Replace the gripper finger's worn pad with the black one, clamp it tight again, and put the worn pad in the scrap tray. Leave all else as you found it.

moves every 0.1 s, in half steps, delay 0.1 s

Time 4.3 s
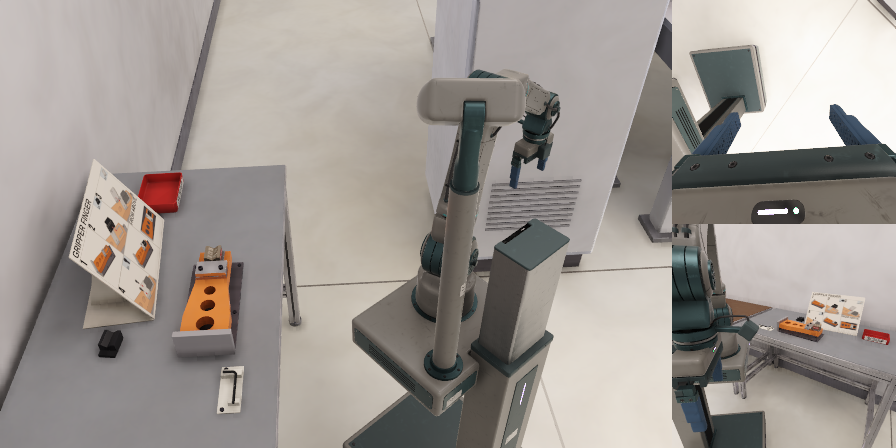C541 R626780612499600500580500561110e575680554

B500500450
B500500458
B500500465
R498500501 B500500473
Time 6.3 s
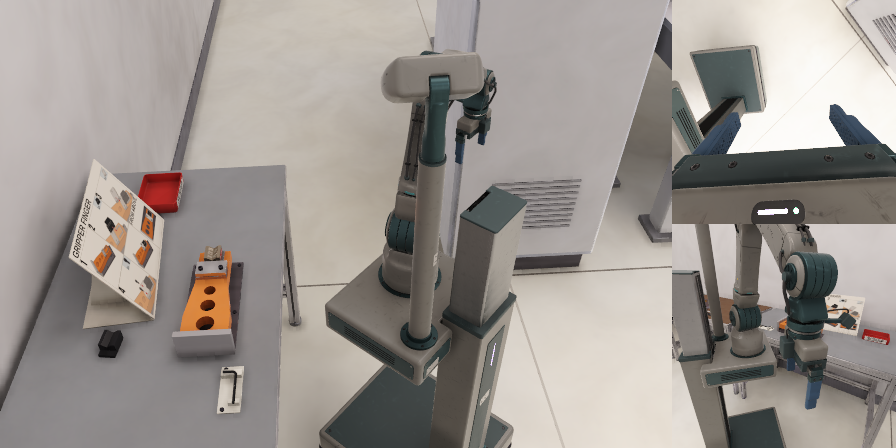C541 R577781651499600500561500580110e540680583

B543503580
B541503576
B539503573
B536503567
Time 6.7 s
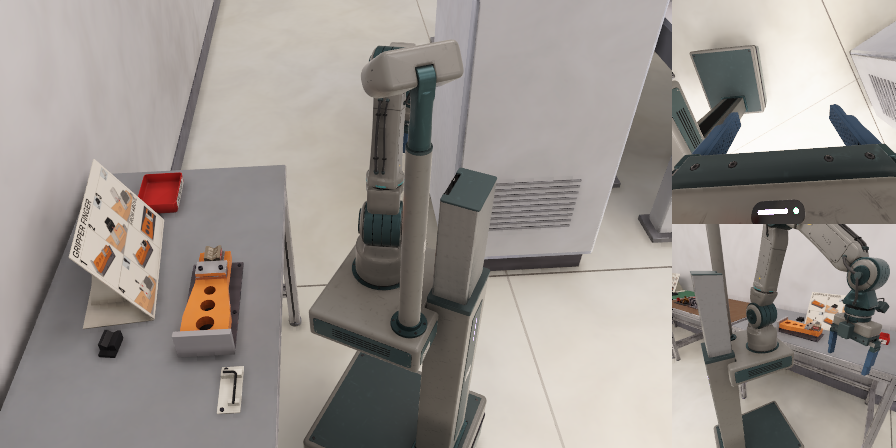C541 R537781665500600500541500591110e517680590

B532502559
B527502549
B522501539
B517501530
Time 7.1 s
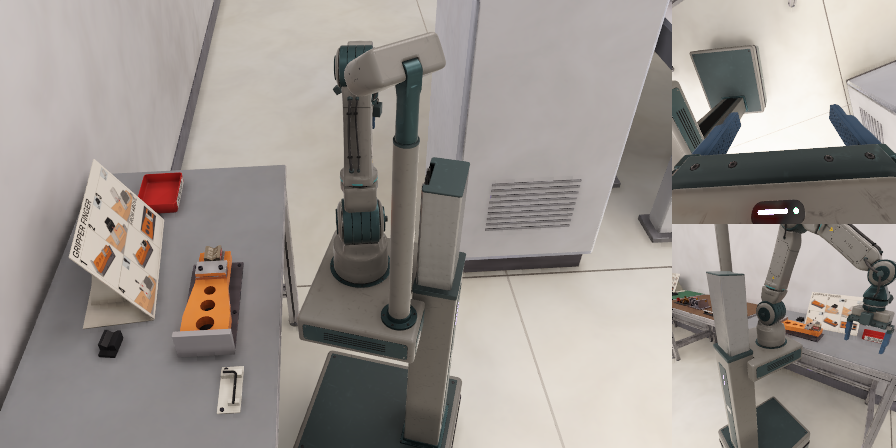C541 R507781669500600500525500597110e501680591

B511501519
R503500501 B505501510
R504498500
hold
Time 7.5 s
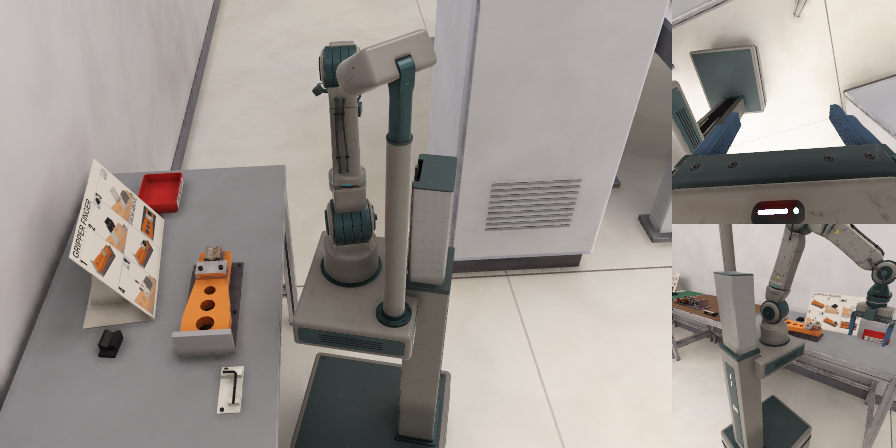C541 R498781669500600500521500598110e497680592

hold
hold
R477506476500518500460 B500500500
R452514448500538500460
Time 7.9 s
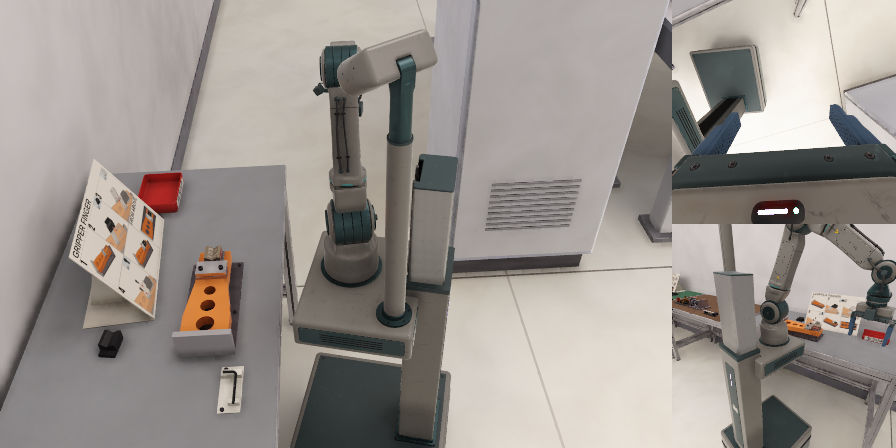C541 R498780669500600500522500598109e497680590

R426520423500556500460
R417522414500564500460
R414524411500568500460
R413524409500568500484
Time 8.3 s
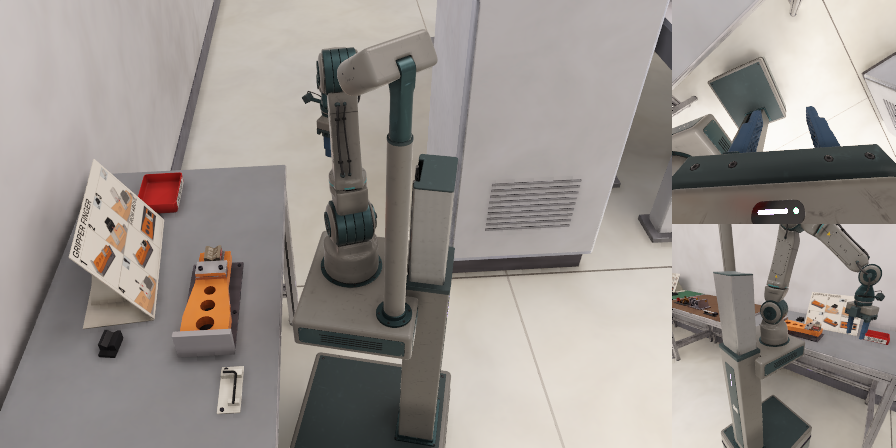C541 R484785653500600500558500581029e496677579

R413524409500570500500
R413524409498570501500
R413522409499570503500
R413524409501570502500
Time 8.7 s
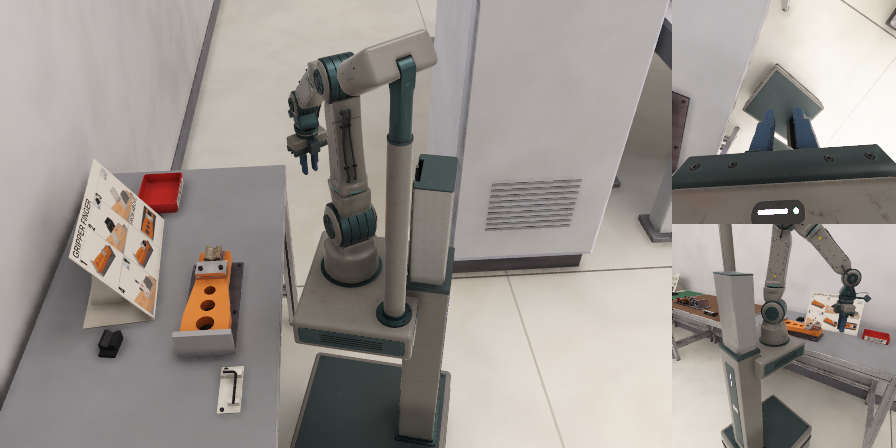C541 R466790635500600500590500544022e495676571

R413524409500570500500
R411524410498570501500
R411524410499570503500
R413524409499570503500
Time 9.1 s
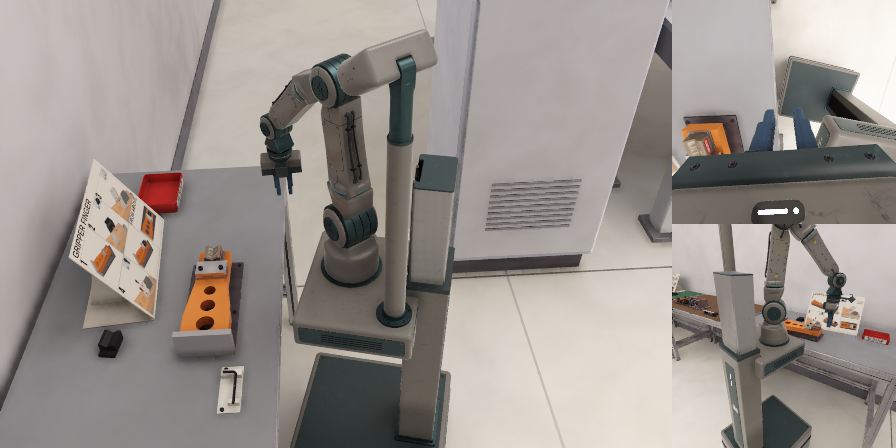C541 R448794616501600500600499496022e493676570

R413524409499568503500
R409524411499568503500
R409526411498562501500
R410528408498552501500
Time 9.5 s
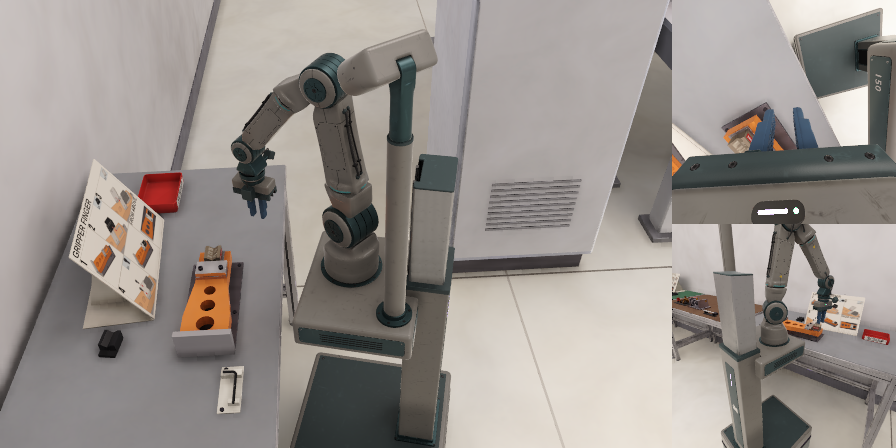C541 R430799597500600500587500450022e484677573

R411530410498538501500
R414532413501524502500
R429528428501512502500
R447522446e448518508
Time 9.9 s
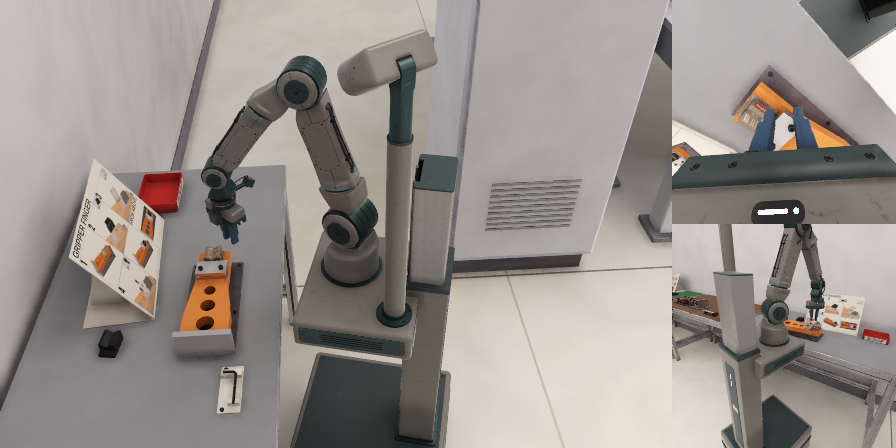C541 R413806579501600501573500431022e469681575

R472512471
R489504492
R500500500498500501500
hold
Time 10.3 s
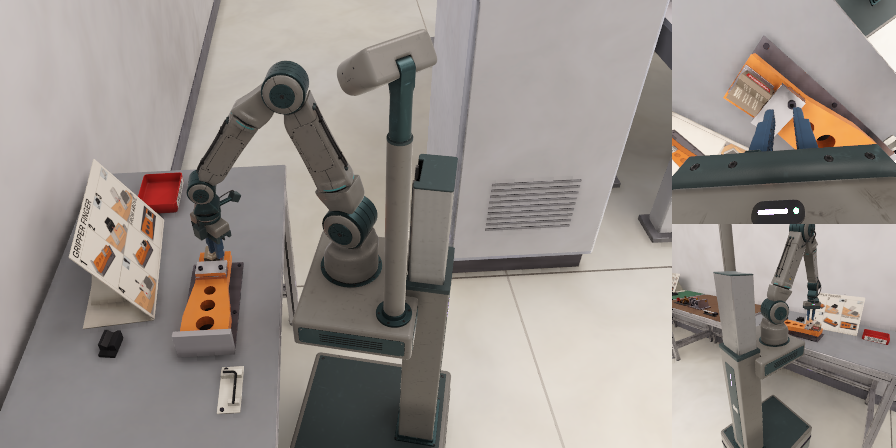C541 R407808574500600500572500431022e465683576

hold
R503520492
R506538486
R508544485
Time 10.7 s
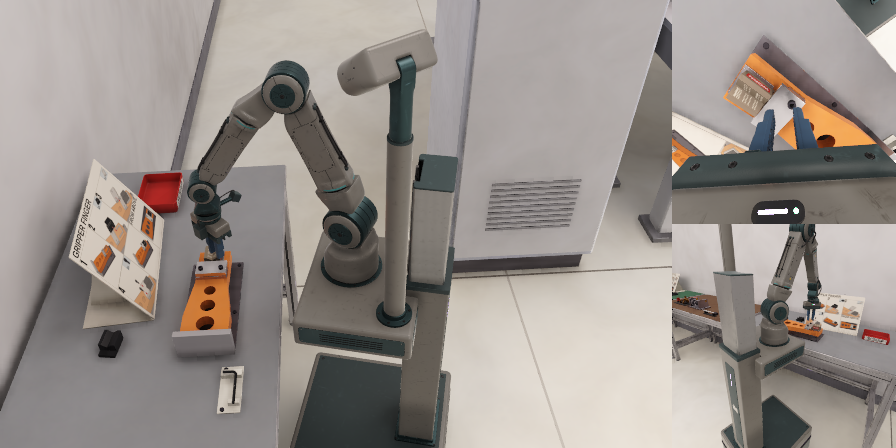C541 R408810573500600500572500431022e463684577

R505536491
R504528494
R501522497
R500514500
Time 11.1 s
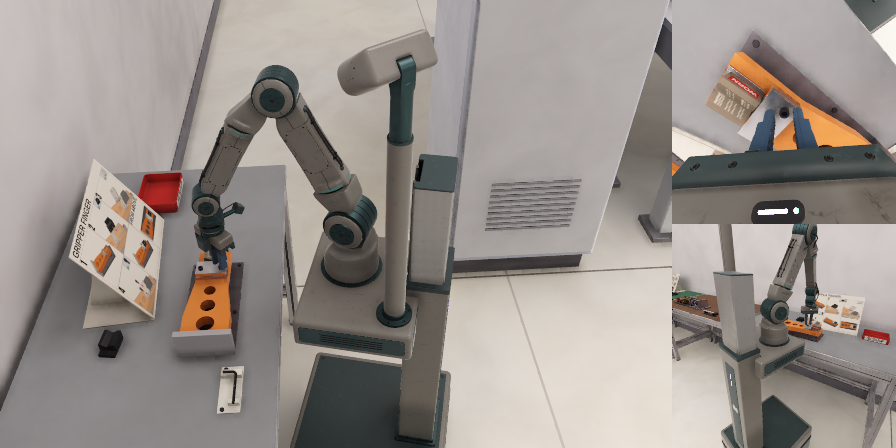C541 R409818571500600500572500431022e458686577

R500506500500500500478
hold
hold
hold
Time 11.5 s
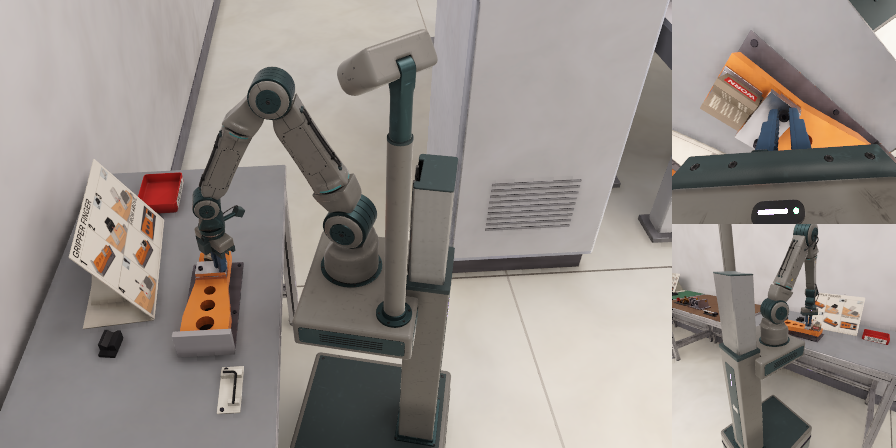C541 R409819571500600500572500431012e457687577

R500498500500492500500
R500498500500450500500
R500498500500404500500
R500498500500380500500e503506538
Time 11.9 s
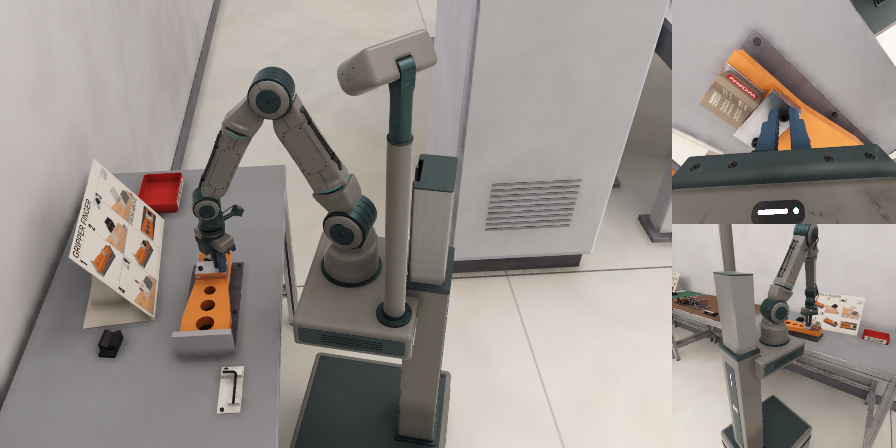C541 R409819571500600500586500449012e457687579

R500498500500376500500
R500500500500376500500
R500500500499376498500
R500500500499376498500e502512548
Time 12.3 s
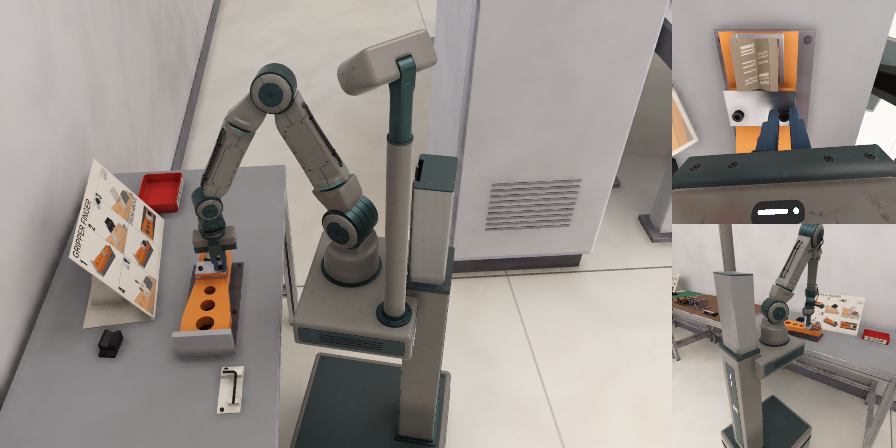C541 R409819571500600500594500534012e458688587

R500500500500374500500
R500500500500374500500
R500500500500376500500e501520551
R500500500502376499500
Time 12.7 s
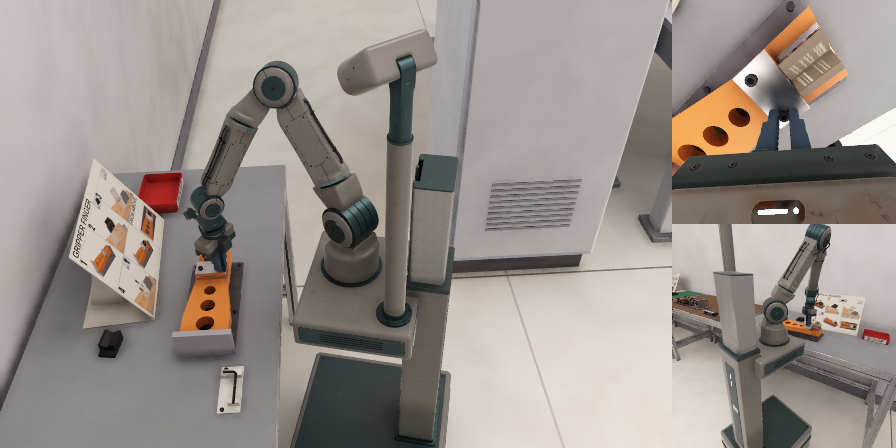C541 R409819571500600500533500594012e458691597

R500500500500374500500e502528557
R499500498500374500500
R499500498499376498500e500534558
R499500498500376500500
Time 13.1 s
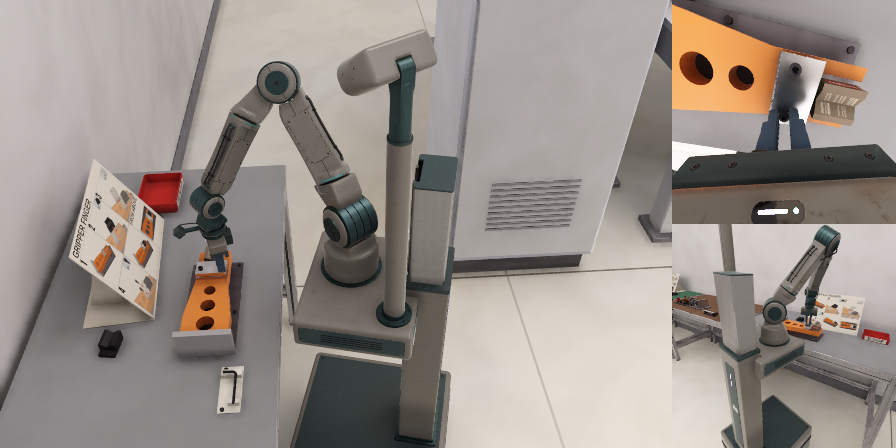C541 R409819571500600500447500585012e459697608

R499500498500376500500e498540559
R499500498500374500500
R499500498499374498500
R499500498499376498500e498548555
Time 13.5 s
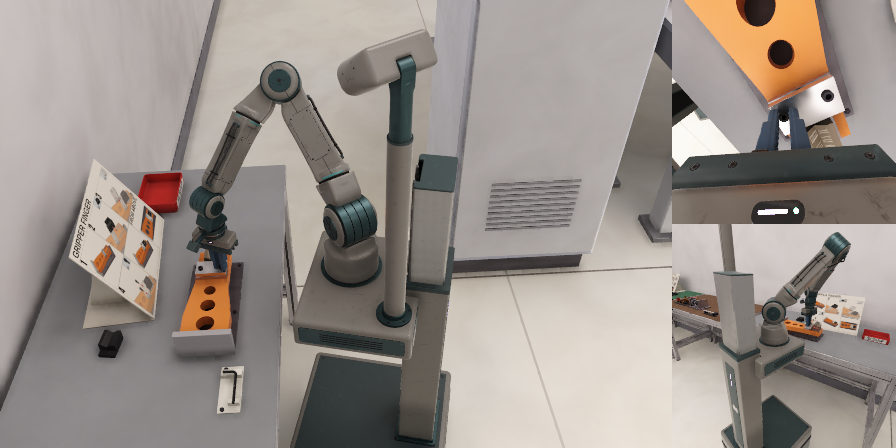C541 R409819571500600500401500513012e459705619

R499500498500384500500
R499500498500424500500
R499500498500468500500
hold
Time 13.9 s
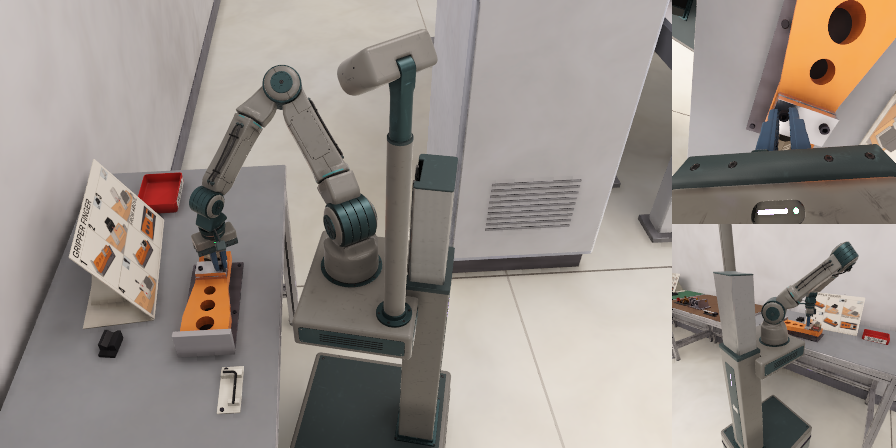C541 R409818571500600500414500449012e458711625

hold
R499500498500502500510
hold
hold
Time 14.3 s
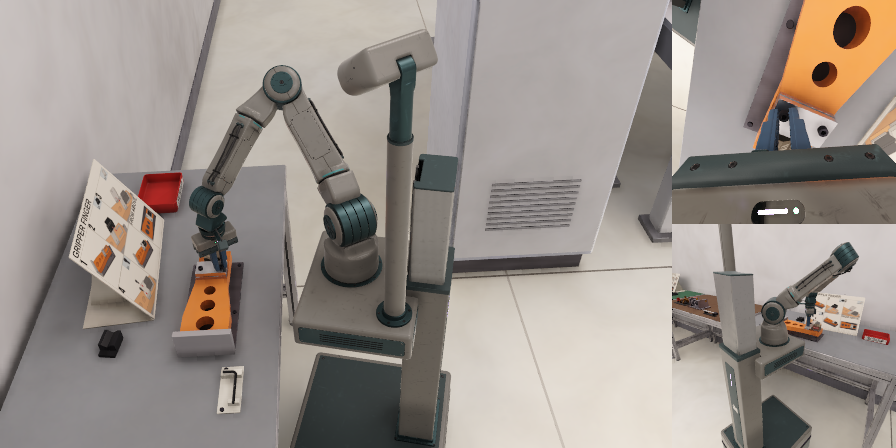C541 R409818571500600500415500448022e458711625

hold
R503500501498510501500
R502494499498550501500e507484488
R500486500500594500500
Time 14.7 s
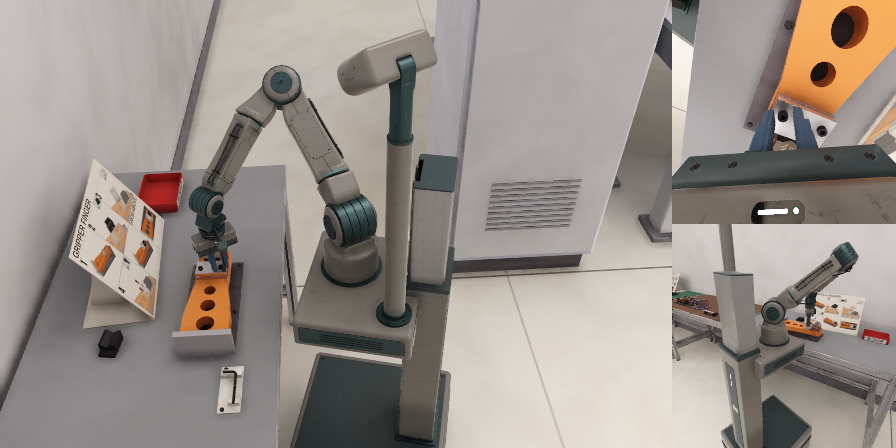C541 R409818571500600500412500453022e459710624

R500484500500620500500
R498486501500626500500e509450446
R494492501500626500500e503460447
R485496501498624501500e496466446
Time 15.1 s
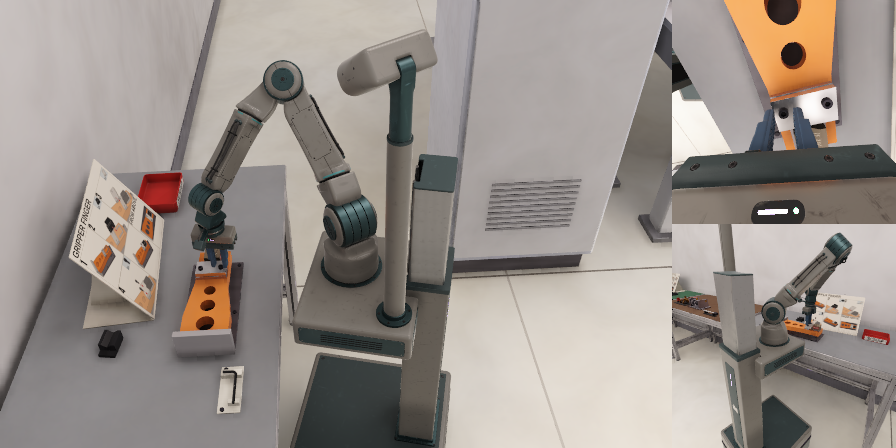C541 R409815571500600500406500534022e460700614

R477500498498624501500e487472446
R470500497500626500500e481478447
R466500499500626500500e478486451
R465500497500624500500e479488453
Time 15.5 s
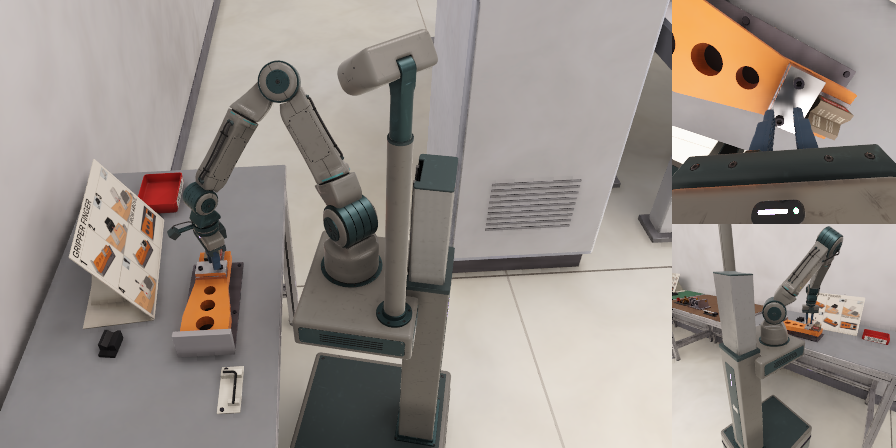C541 R403816571500600500467500594022e457695603

R468498498500624500500e480490454
R469500500501624502500e481492453
R473500500501626502500e485490456
R481500498501626502500e488490457
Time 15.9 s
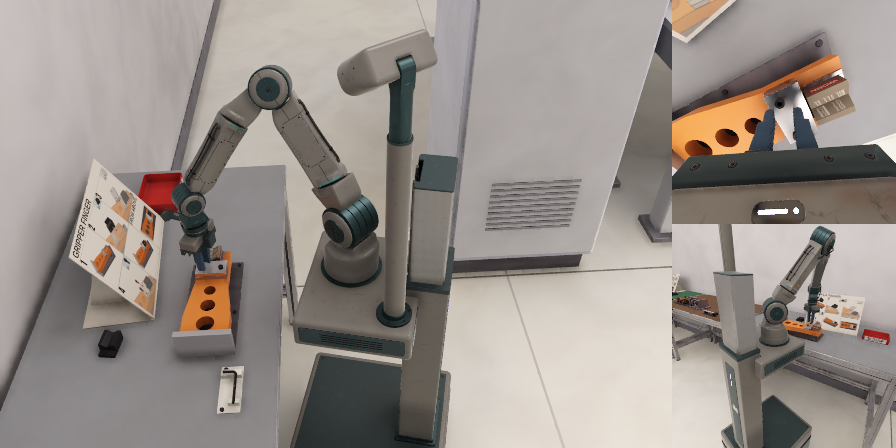C541 R397816571500600500552500585022e453693594

R491504500498624501500
R496508500498624501500
R500512500500624500500
R500514500501624502500
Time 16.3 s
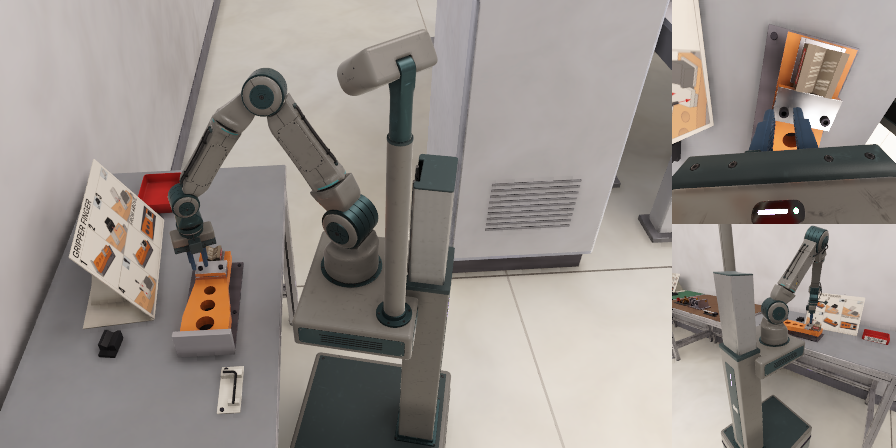C541 R395817571500600500599500513022e451692585

R502510499501626502500e492496462
R500506500500618500500
R500502500500576500500
R500500500500530500478
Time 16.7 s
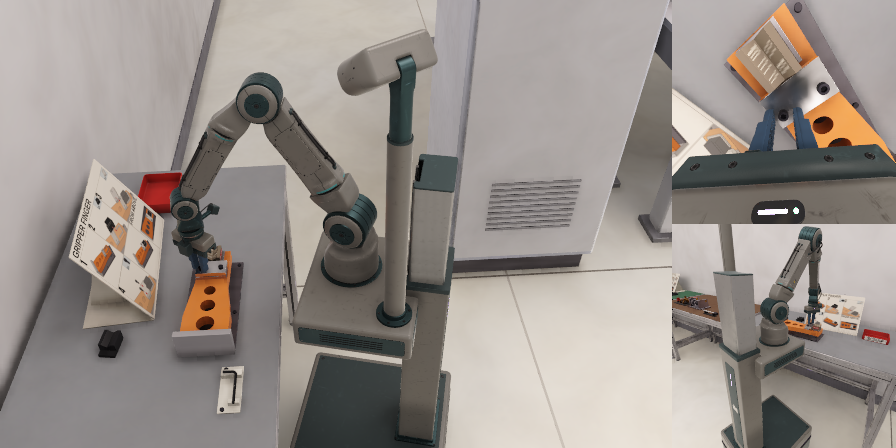C541 R395819571501600500576499435022e449691578

hold
hold
hold
R503500501500490500500
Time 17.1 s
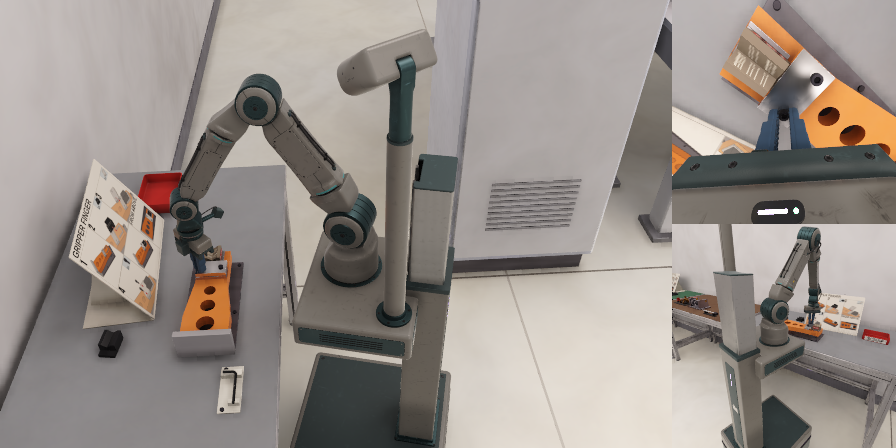C541 R395819570500600500572500430012e449691578

R503500501500450500500
R503500501500404500500
R501500502502380499500e503508541
R500500500502374499500
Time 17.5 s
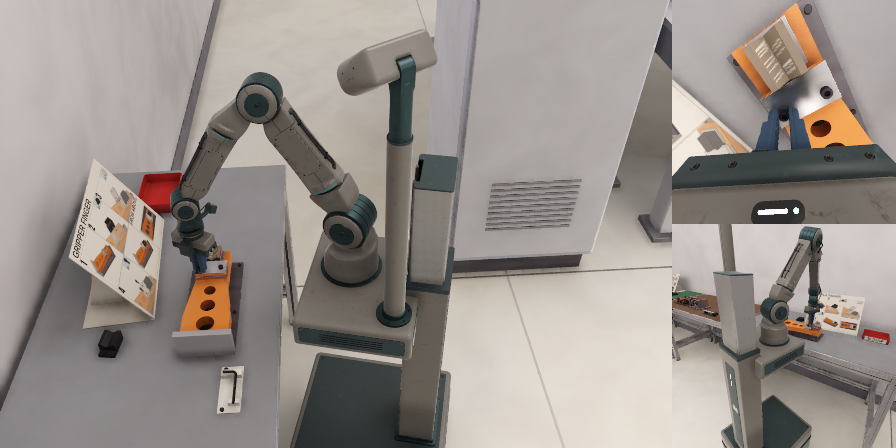C541 R395819570500600500598500479012e450692583

R500500500499374498500
R500500500499374498500
R500500500500376500500e500516549
R500500500500376500500
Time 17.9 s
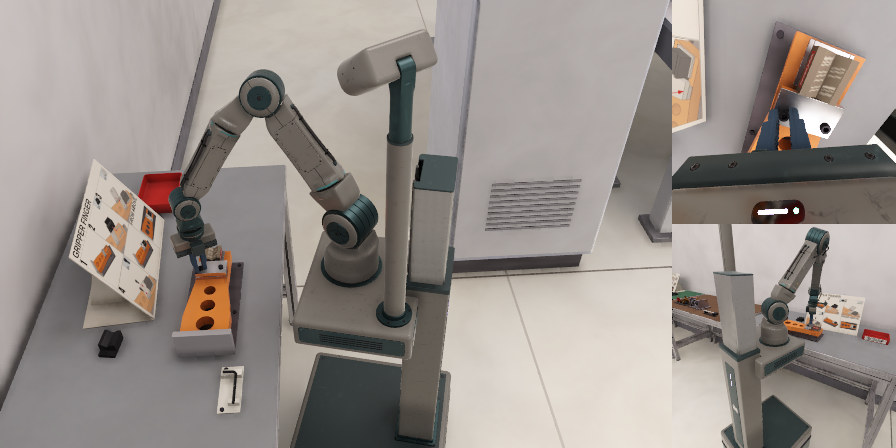C541 R395819571500600500578500563012e450694592

R498500501500376500500
R498500501502374499500e500524549
R498500501502374499500
R498502501500376500500
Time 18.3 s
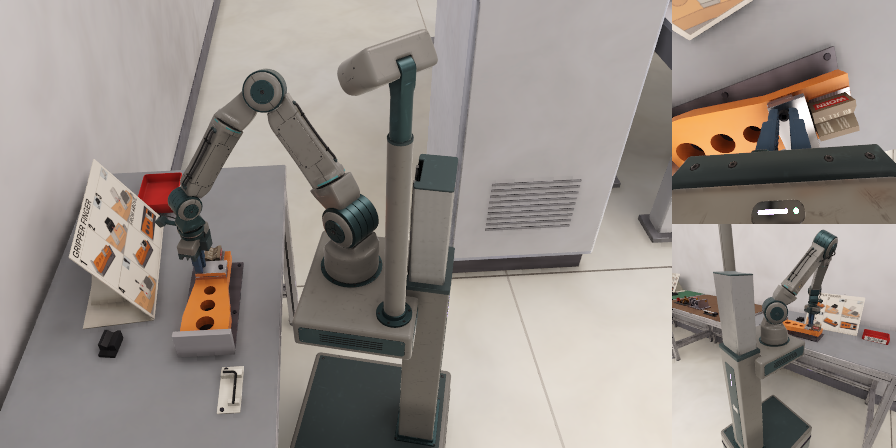C541 R395819571500600500500500600012e450699602

R497502499500376500500e500532554
R497502499500374500500
R499502498499374498500
R499502498500376500500e496540551
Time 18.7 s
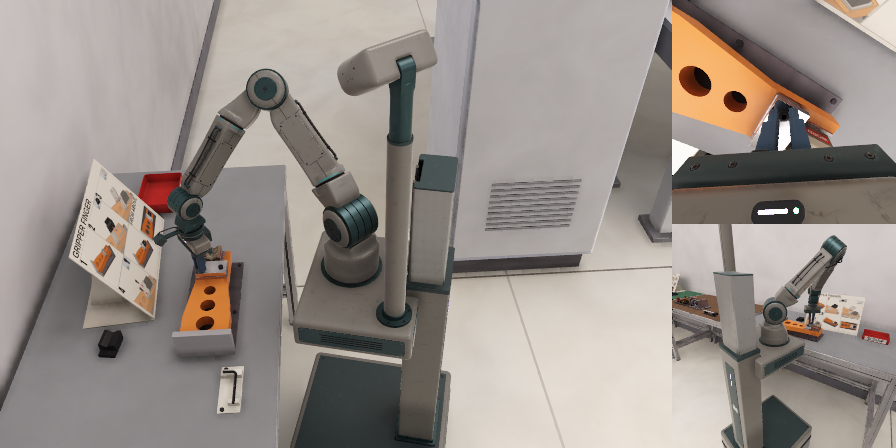C541 R395818571500600500422500563012e451705612

R499502498500376500500
R499502498500374500500
R499502498499374498500e498546546
R499502498499382498500
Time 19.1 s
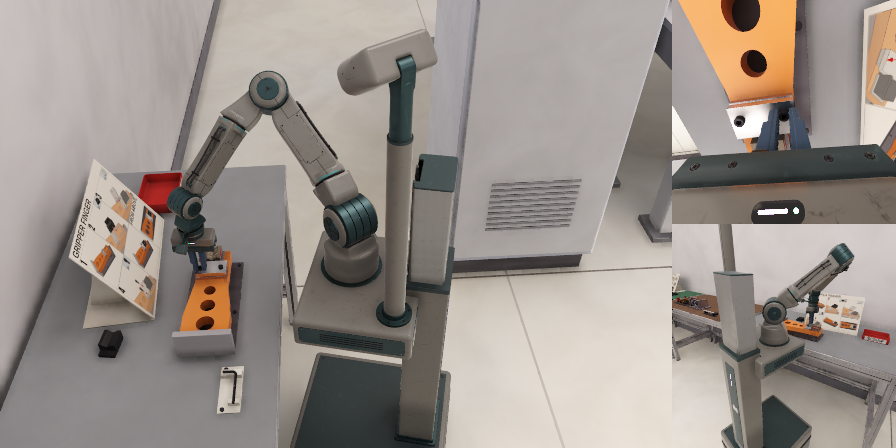C541 R395818571500600500402500480012e450713622

R499502498500424500500
R499502498500470500500
hold
hold
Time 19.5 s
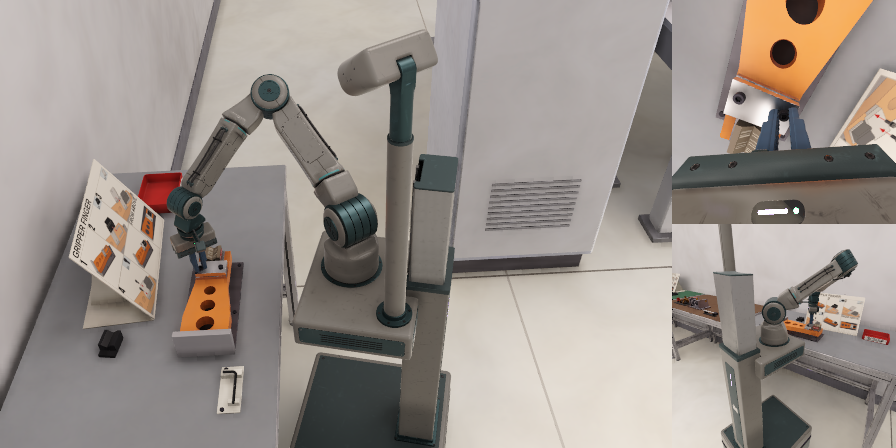C541 R395818571500600500415500448012e450717625

R500500500500500500500
hold
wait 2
R500500500500500500510
hold
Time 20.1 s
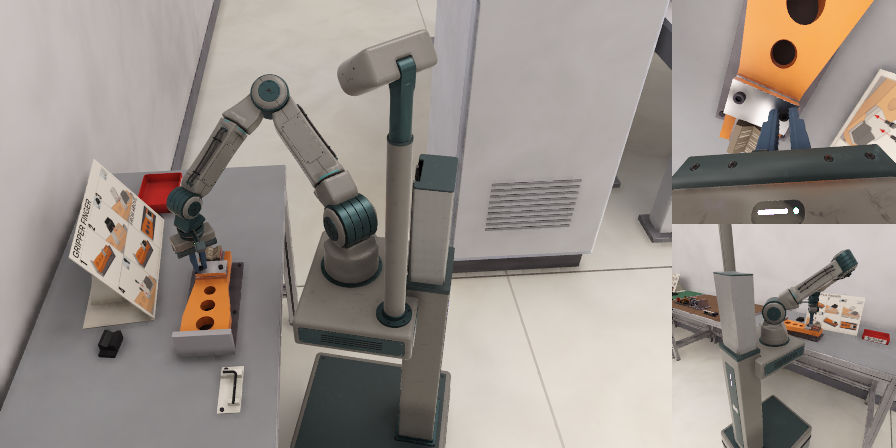C541 R395818571500600500415500448022e450717625

R500498500
R504478503497506499500
R507456510494514496538
R521456539483534488500
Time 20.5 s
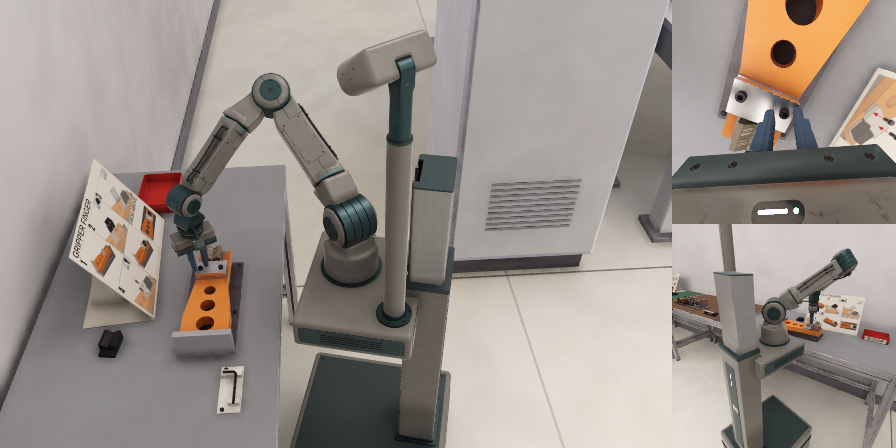C541 R395814571501600498413500451051e453715625

R534478568473556478500e570520564
R531512572468562485500
R519538553472556498500
R511548526485536505500
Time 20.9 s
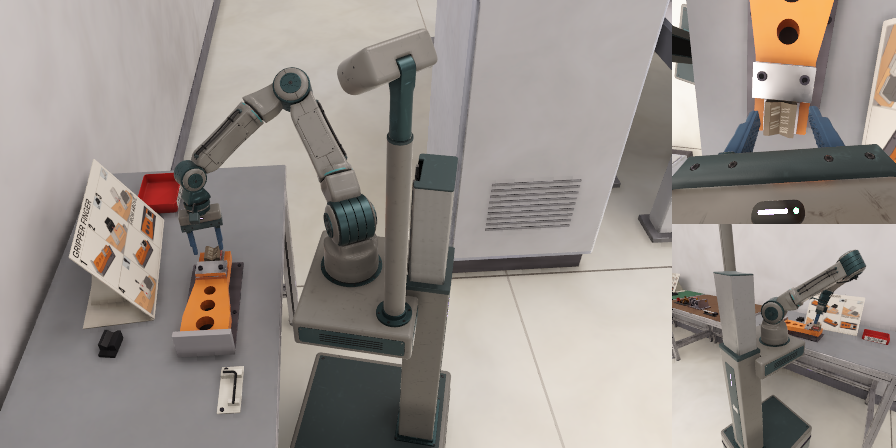C541 R401815584505597477401502488060e467719637

R504546509493516504500
R501532502
R500514500500500500460
R500500500500500500460
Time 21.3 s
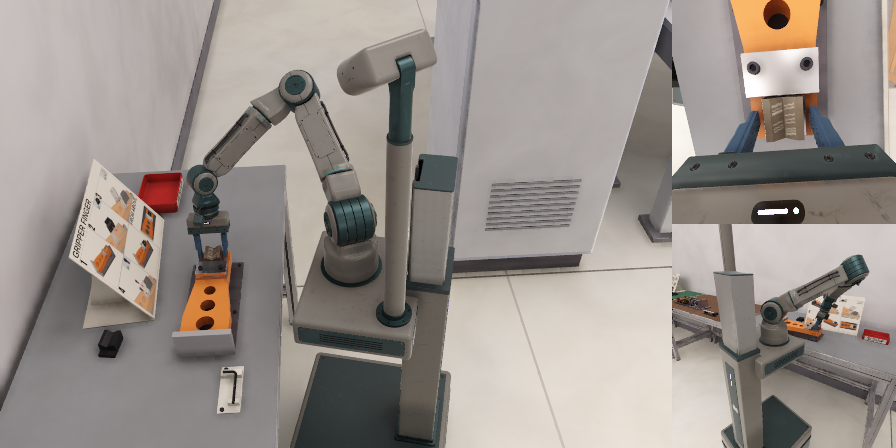C541 R401821585501597474400500495052e468722640

R500498500500500500460
R500500500500500500490
R500498500501500502490
R500498500500500500490
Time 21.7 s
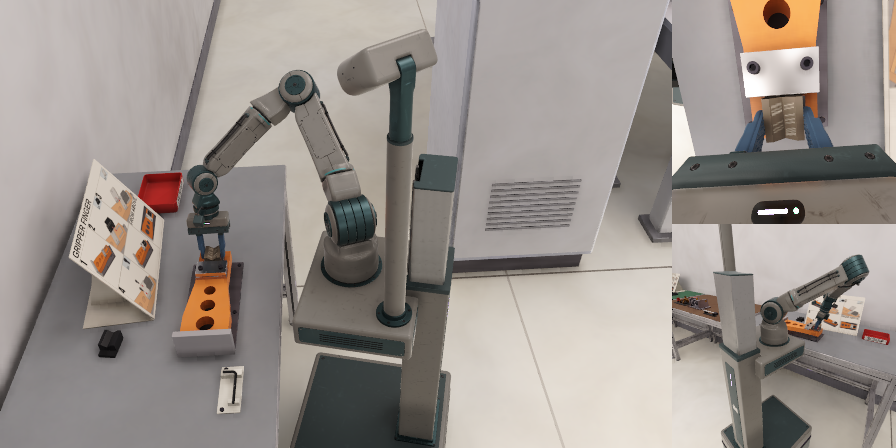C541 R401821585501597474400500496043e468722639

R500500500500500500500
R500500500
hold
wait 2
R499496498507500501500
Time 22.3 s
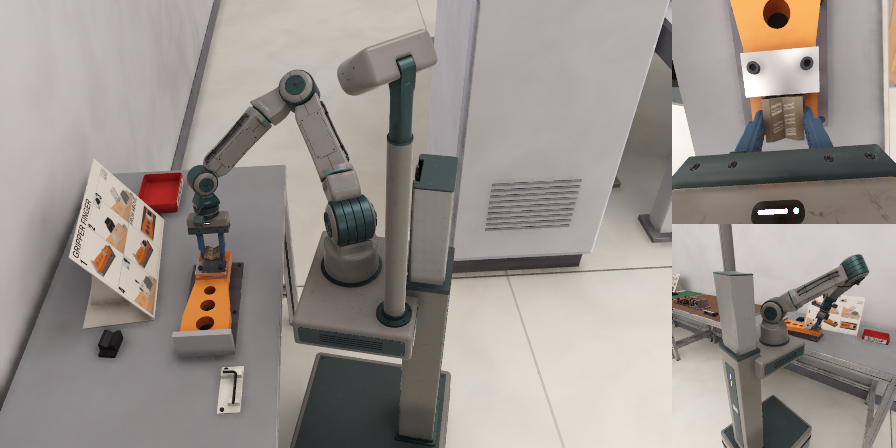C541 R401821585501597474400500496043e468722639

R499494498514500502500
R499492498516500501500
R500494500513500500500
R501496502509498500500
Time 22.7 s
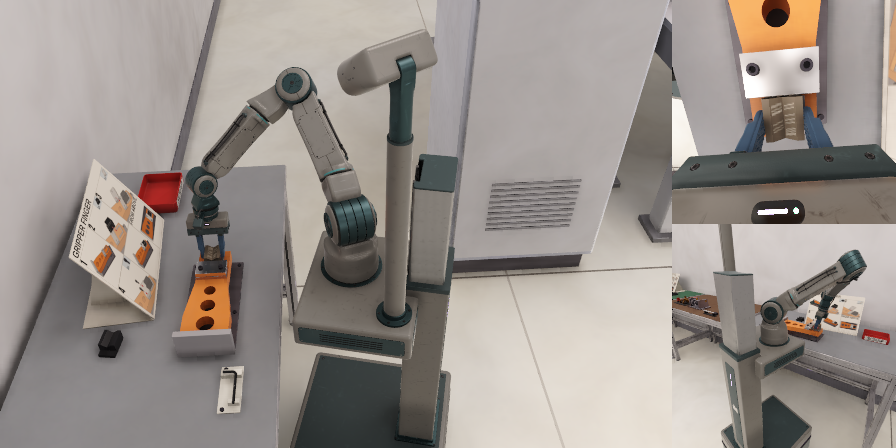C541 R401820585501599483400500496043e465716634

R500496504504500500500
R500498509503500501500
R498498514503500501500
R500496518
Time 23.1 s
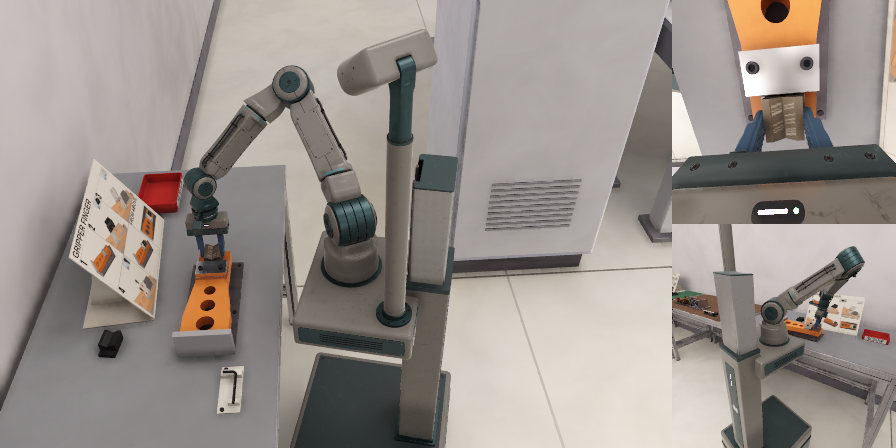C541 R401820586501599486400500495043e465715633

R498492523503502501500
R493472530503510501500e521492503
R484456539503524501500
R464466562505554502500
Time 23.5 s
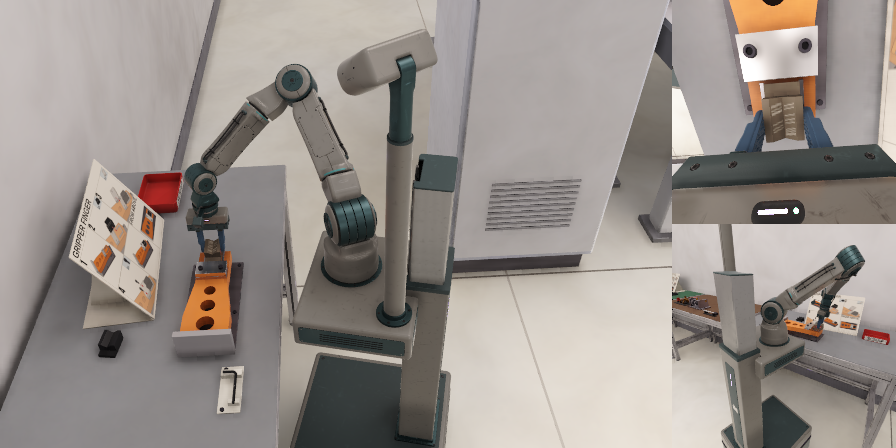C541 R400816591500599488400500500043e469713633

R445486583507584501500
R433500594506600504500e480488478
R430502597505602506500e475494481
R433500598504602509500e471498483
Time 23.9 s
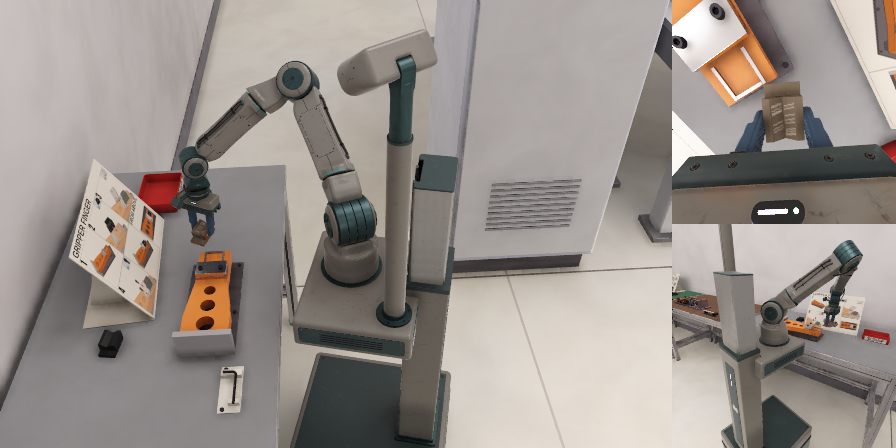C541 R389814608494600494417498556043e466710629

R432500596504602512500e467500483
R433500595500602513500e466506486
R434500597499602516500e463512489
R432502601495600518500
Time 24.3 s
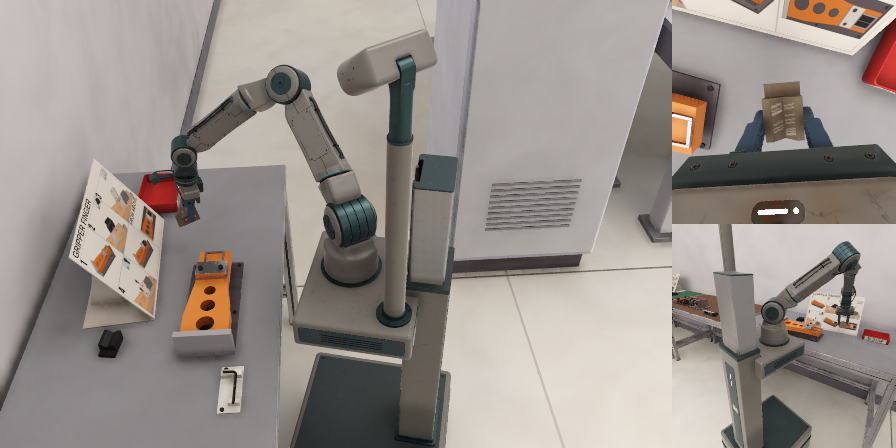C541 R375814628485599503475493597043e459712627

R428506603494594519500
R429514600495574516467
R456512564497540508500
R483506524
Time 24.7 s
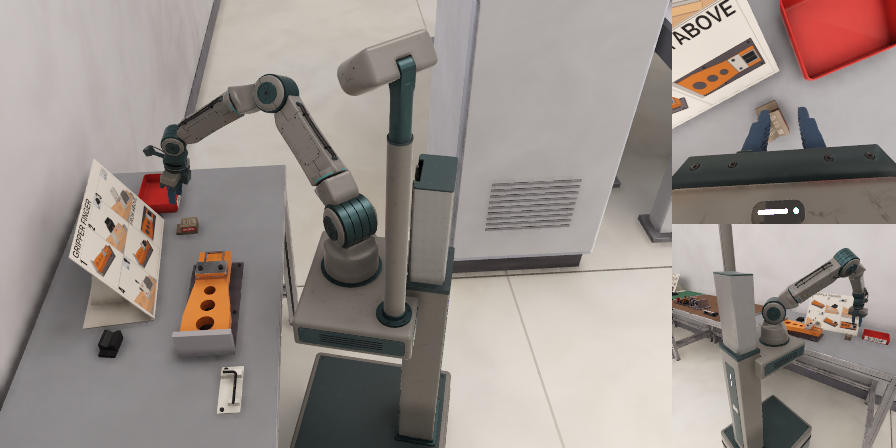C541 R361816648479597510534498594007e451719627

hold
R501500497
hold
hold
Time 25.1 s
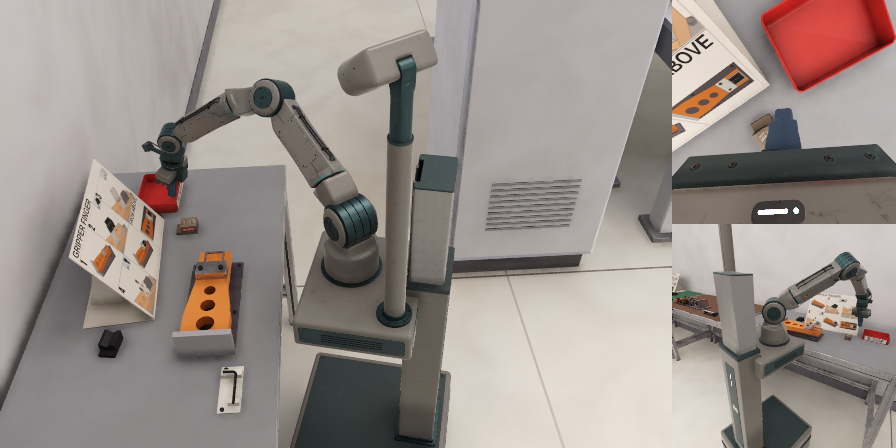C541 R360816649479597510536498593000e451719627

hold
R515514486498472501540
R532528471498446501540
R555536457496436502540
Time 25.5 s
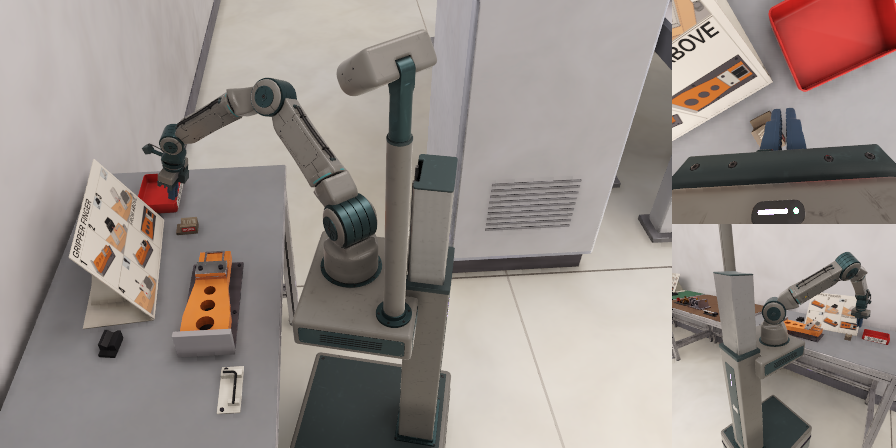C541 R364819647477597506518499598036e454720630

R562534449497442504534
R557526454497462504500
R543514465499482503500e533488508
R524504481
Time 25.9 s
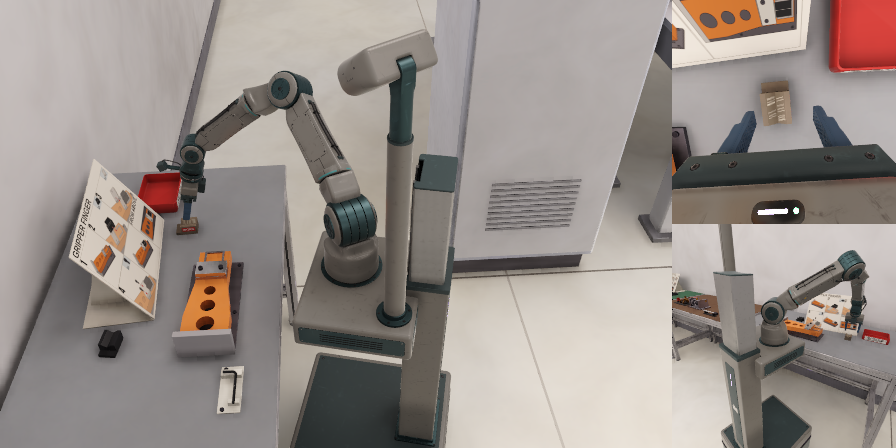C541 R375824638474596497489500599070e463718634

hold
hold
hold
R495522498
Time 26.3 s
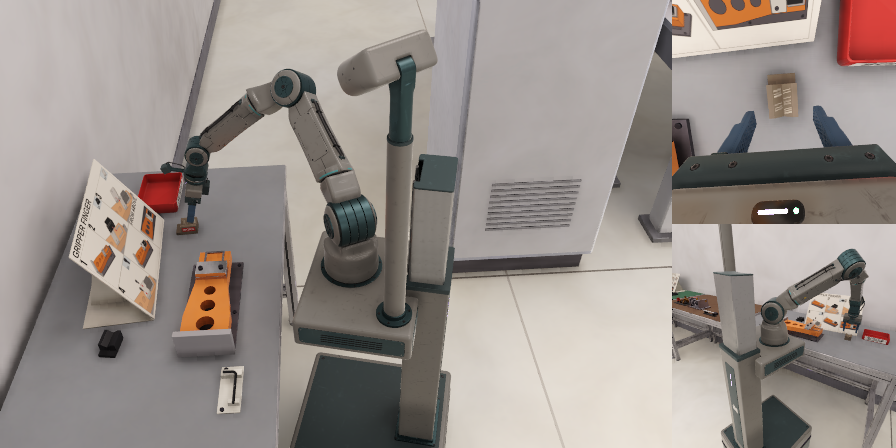C541 R376824637474596497489500599070e464718634

R489542496500502500500
R487550495
R487540497
R491534500
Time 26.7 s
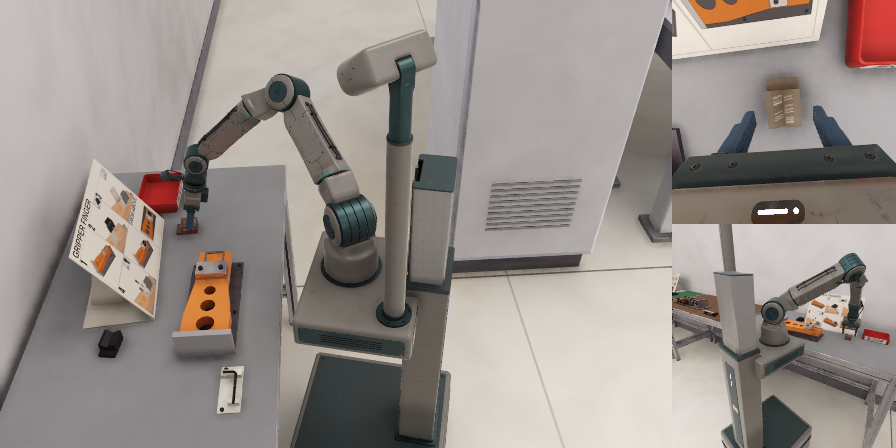C541 R373832636474597497490500599070e459722635

R493530499
R496520500
R497506499
hold
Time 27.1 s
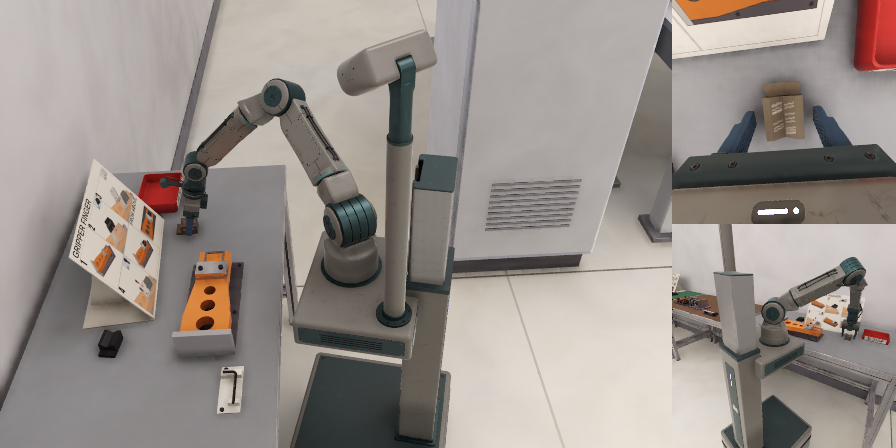C541 R372837636474596498490500599070e457725635

R500500500500500500460
R500500500500500500460
R500500500500500500460
R502500499500500500460
R500498500500500500490
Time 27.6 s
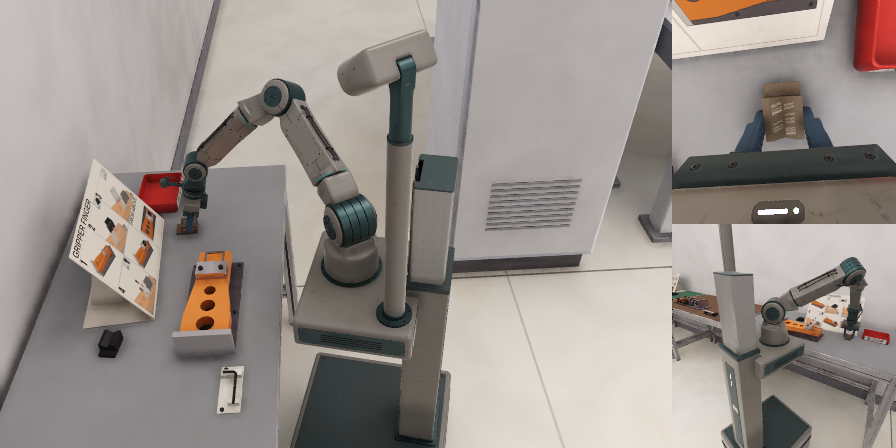C541 R372837636474596498490500599043e457725635

R500484500500500500490
R500470500500500500490
R502464499
R500468500
